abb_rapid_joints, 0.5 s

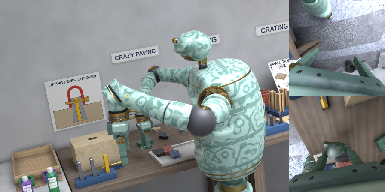R joints 103 52 -111 129 -126 89 33, 380 -212 892, 1 -1 -100, 31 -95 1, 61. L joints 131 76 -101 106 154 -136 82, 416 422 1108, 0 0 -100, 0 100 0, 110. Torso joints 298. Base. Camera 274 1647 1608, 4 -97 -25, -99 -1 -14
T_ROB_R: MoveAbsJ [103.0,52.4,-111.2,128.5,-126.2,89.1,33.1], vmax, fine, tool0;
T_ROB_R: g_MoveTo 60.6;
T_ROB_L: MoveAbsJ [130.5,76.0,-101.2,105.6,153.9,-135.9,81.8], vmax, fine, tool0;
T_ROB_L: g_MoveTo 110.0;
Set_torso [298.4];
Set_base [0.0,0.0,0.0];

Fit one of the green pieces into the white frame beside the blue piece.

T_ROB_R: MoveAbsJ [99.2,29.1,-108.5,129.0,-128.4,90.4,37.1], vmax, fine, tool0;
T_ROB_R: g_MoveTo 50.6;
T_ROB_L: MoveAbsJ [130.5,76.0,-101.2,105.7,153.8,-135.8,81.8], vmax, fine, tool0;
